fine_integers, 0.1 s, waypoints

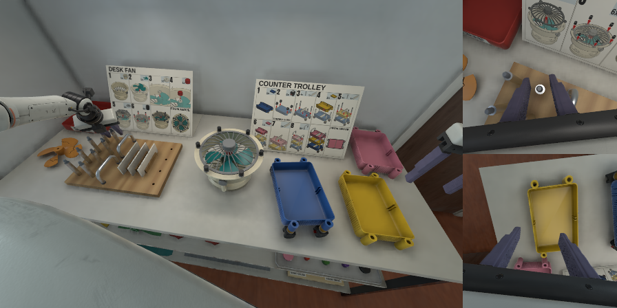R 588 -356 199, 0 0 -100, 0 100 0, 75. L 489 745 75, 36 35 -86, 70 -71 0, 38. Base. Head 23 48. Camera 143 31 598, 62 26 -74, 39 -92 0
58764,-35610,19851,-4,-31371,-57,7540,48882,74490,7506,-26415,-10833,-7105,3753,0,0,0,4006,8369

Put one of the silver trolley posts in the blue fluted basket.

58670,-35537,19904,-7,-31371,-59,7540,48902,74453,7038,-26442,-10731,-7114,3753,9,26,9,3964,8377
